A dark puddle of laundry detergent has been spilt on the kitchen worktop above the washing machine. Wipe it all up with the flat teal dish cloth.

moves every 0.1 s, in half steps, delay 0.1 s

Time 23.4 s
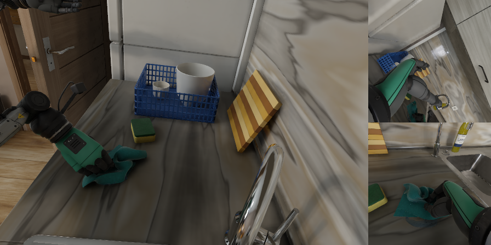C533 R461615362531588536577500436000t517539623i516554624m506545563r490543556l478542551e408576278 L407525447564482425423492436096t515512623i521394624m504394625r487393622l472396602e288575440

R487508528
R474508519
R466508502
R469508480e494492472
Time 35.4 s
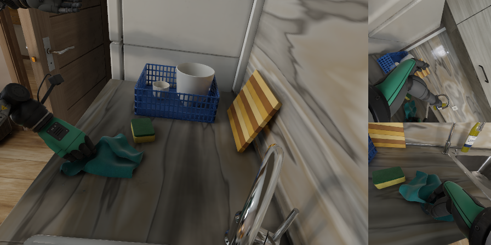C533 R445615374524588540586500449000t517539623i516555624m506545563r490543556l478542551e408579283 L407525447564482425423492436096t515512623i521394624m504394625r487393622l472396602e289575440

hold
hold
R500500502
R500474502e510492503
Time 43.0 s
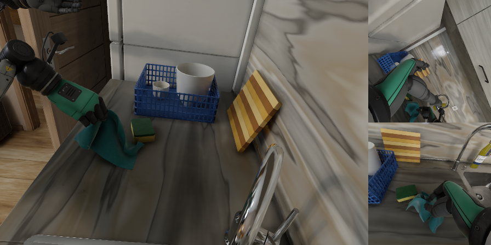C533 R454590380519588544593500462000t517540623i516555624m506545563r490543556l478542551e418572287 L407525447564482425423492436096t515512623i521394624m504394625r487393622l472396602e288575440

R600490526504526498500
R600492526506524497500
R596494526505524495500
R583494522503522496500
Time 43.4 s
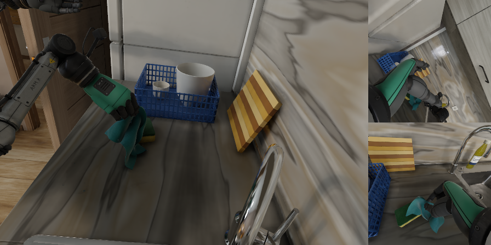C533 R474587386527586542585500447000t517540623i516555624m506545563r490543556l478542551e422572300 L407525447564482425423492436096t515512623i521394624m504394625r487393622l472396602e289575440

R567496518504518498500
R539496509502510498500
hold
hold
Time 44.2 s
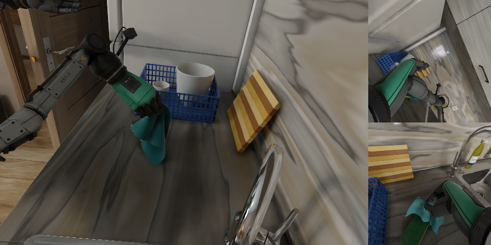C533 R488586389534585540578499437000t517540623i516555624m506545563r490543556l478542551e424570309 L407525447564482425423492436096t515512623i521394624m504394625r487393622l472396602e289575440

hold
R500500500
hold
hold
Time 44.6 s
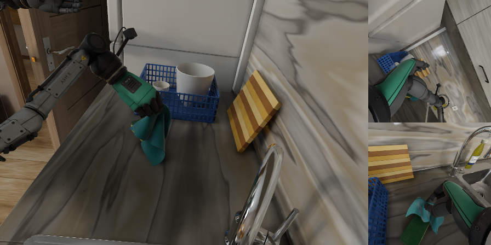C533 R488587389534585540578499437000t517540623i516555624m506545563r490543556l478542551e424570309 L407525447564482425423492436096t515512623i521394624m504394625r487393622l472396602e289575440

hold
hold
hold
hold
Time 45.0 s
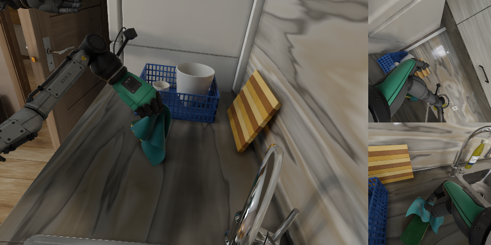C533 R489587389534585540578499437000t517540623i516555624m506545563r490543556l478542551e424570309 L407525447564482425423492436096t515512623i521394624m504394625r487393622l472396602e289575440

hold
hold
hold
hold
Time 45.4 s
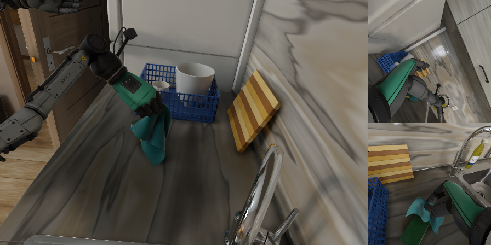C533 R489587389534585540578499437000t517540623i516555624m506545563r490543556l478542551e424570309 L407525447564482425423492436096t515512623i521394624m504394625r487393622l472396602e289575440

hold
hold
hold
hold
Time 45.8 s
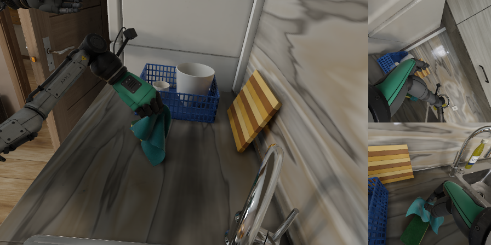C533 R489587389534585540578499437000t517540623i516555624m506545563r490543556l478542551e424570309 L407525447564482425423492436096t515512623i521394624m504394625r487393622l472396602e289575440

hold
hold
R500496498
R507486489e509490489
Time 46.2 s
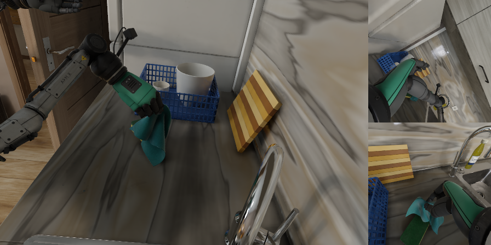C533 R489587389534585540578499437000t517540623i516555624m506545563r490543556l478542551e424570309 L407525447564482425423492436096t515512623i521394624m504394625r487393622l472396602e289575440

R513474476
R523460463
R531454456
R548454452502500500500
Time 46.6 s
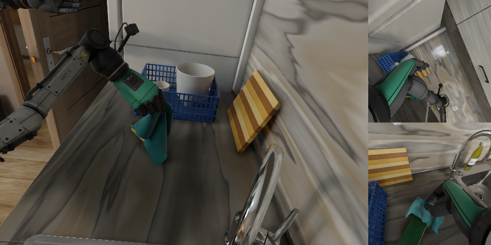C533 R491582385534585540578499437000t517540623i516555624m506545563r490543556l478542551e426568306 L407525447564482425423492436096t515512623i521394624m504394625r487393622l472396602e289575440

R566466449
R585482453502500500500
R596498462504498498500e515476490
R597522484e513482508
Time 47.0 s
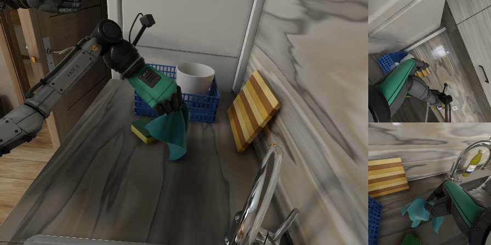C533 R503576376534585541578499437000t517540623i516555624m506545563r490543556l478542551e428564302 L407525447564482425423492436096t515512623i521394624m504394625r487393622l472396602e289575440

R589544505504500498500
R571564531504500498500
R554574548504500498500
R531578555
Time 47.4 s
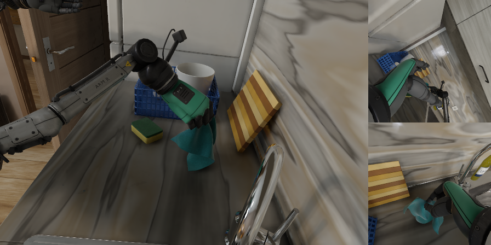C533 R521583375534584543578500438000t517540623i516555624m506545563r490543556l478542551e431562307 L407525447564482425423492436096t515512623i521394624m504394625r487393622l472396602e289575440

R515574553
R500572548
R494570547
R490570548
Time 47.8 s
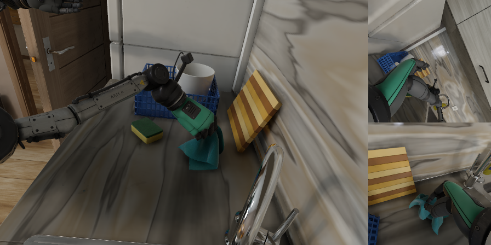C533 R526598385534583544578501438000t517540623i516555624m506545563r490543556l478542551e429562319 L407525447564482425423492436096t515512623i521394624m504394625r487393622l472396602e289575440

R489566544
R494554529
R498540512
R500520502
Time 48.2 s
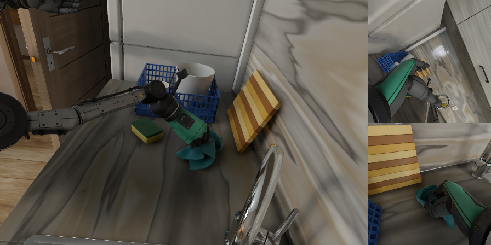C533 R524611393534583544579500438000t517540623i516555624m506545563r490543556l478542551e427563328 L407525447564482425423492436096t515512623i521394624m504394625r487393622l472396602e289575440

hold
hold
hold
hold
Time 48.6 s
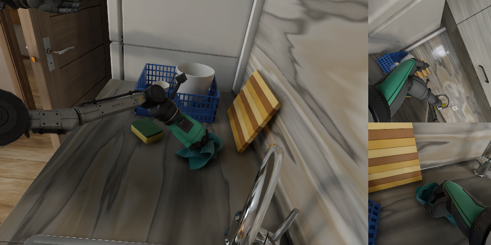C533 R524614394535583544579500438000t517540623i516555624m506545563r490543556l478542551e426563330 L407525447564482425423492436096t515512623i521394624m504394625r487393622l472396602e289575440

hold
R500500498t500517493i503484493m500500502r500500502l501499501
Rt499497499i500503499m500500504r501497503l501497503
Rt498481501i499518501m500499509r500498506l501498507
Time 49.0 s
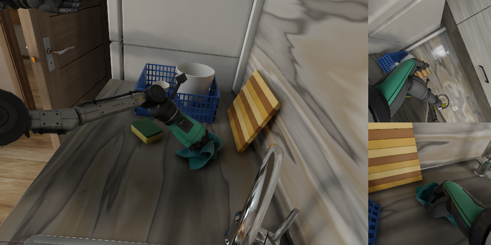C533 R524614394535583544579500438000t517539623i516555624m506545563r490543556l478542551e426563330 L407525447564482425423492436096t515512623i521394624m504394625r487393622l472396602e289575440

Rt498478501i499521501m500499506r500499504l500499504
Ri499521502m500500503r500500503
Rt500493500i499514500m500500502r500500502l500500502
Rm500500504r500500502
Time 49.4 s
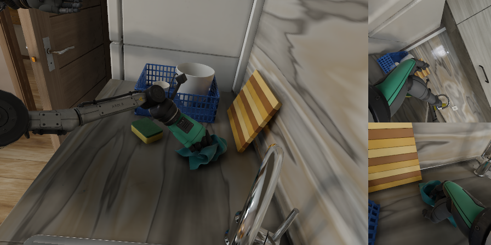C533 R524614393535583544578500438024t515520624i516574625m506544570r490541562l478539557e426563329 L407525447564482425423492436096t515512623i521394624m504394625r487393622l472396602e289575440

R500498500i499504500r500500502
R498482498i499500500r500500502l501500501
R496460497i500495501r500500502
R491436495i501494500e510496470
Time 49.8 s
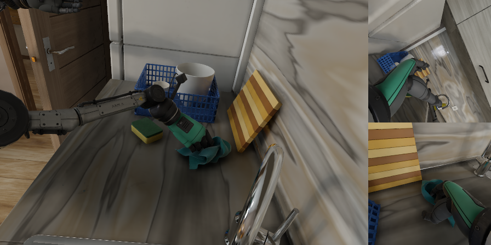C533 R524613393535583544578500438030t515518624i514582625m506544574r490540564l478539559e426563329 L407525447564482425423492436096t515512623i521394624m504394625r487393622l472396602e289575440

R489422493t500494500i501501500
R481414490t500489501i500509500
R472412485t500484500i500514500
R457410477t500483500i500516500
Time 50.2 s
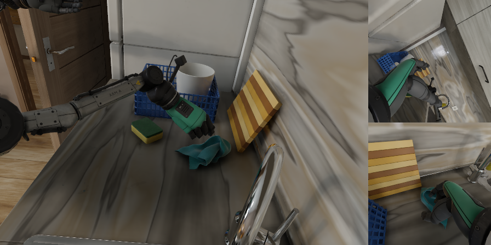C533 R522599392535583544578500438035t515513624i515582625m506544574r490540566l479539559e428563323 L407525447564482425423492436096t515512623i521394624m504394625r487393622l472396602e289575440

R446408471500498500500t500486500i500516499
R444420469t500485499i500513498e506502449
R452436474i500508498e507496459
R472464483
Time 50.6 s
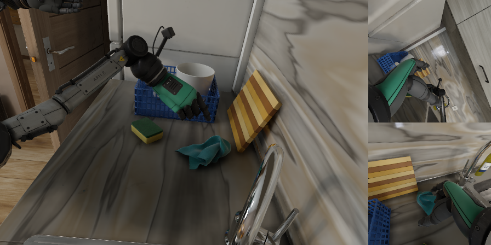C533 R512581387535582544579500438065t515493624i515602625m506544574r490540566l479539559e429564313 L407525447564482425423492436096t515512623i521394624m504394625r487393622l472396602e289575440

R489486493
hold
hold
hold
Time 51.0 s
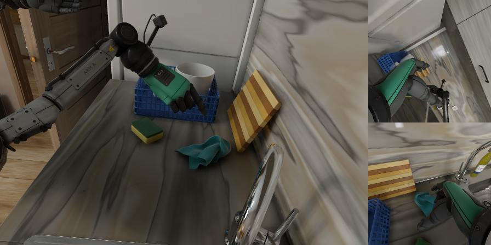C533 R508576385535583544579500438072t515488623i515606623m506544574r490540566l479539559e429563310 L407525447564482425423492436096t515512623i521394624m504394625r487393622l472396602e289575440

hold
hold
hold
hold
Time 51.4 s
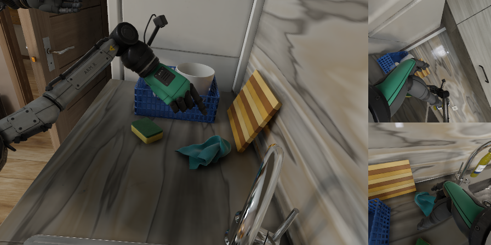C533 R509576385535583544579500438072t515488623i515606623m506544574r490540566l479539559e429563310 L407525447564482425423492436096t515512623i521394624m504394625r487393622l472396602e289575440

hold
hold
hold
hold
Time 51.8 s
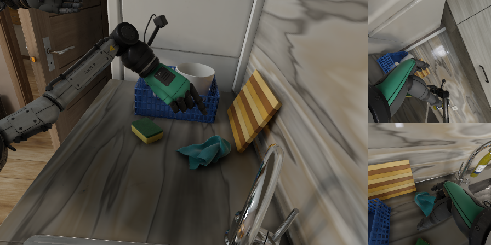C533 R509576385535583544579500438072t515488623i515606623m506544574r490540566l479539559e429563310 L407525447564482425423492436096t515512623i521394624m504394625r487393622l472396602e289575440

hold
hold
hold
hold
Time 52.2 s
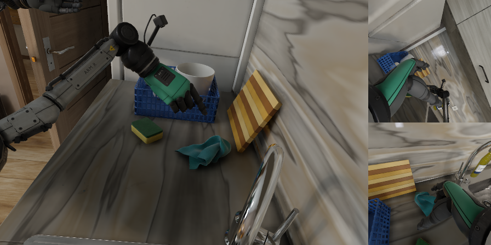C533 R509576385535583544579500438072t515488623i515606623m506544574r490540566l479539559e429563310 L407525447564482425423492436096t515512623i521394624m504394625r487393622l472396602e289575440

hold
hold
hold
hold
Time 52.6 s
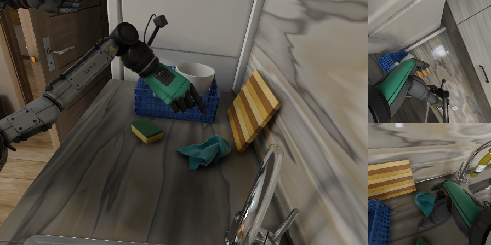C533 R509576385535583544579500438072t515488623i515606623m506544574r490540566l479539559e429563310 L407525447564482425423492436096t515512623i521394624m504394625r487393622l472396602e289575440

done
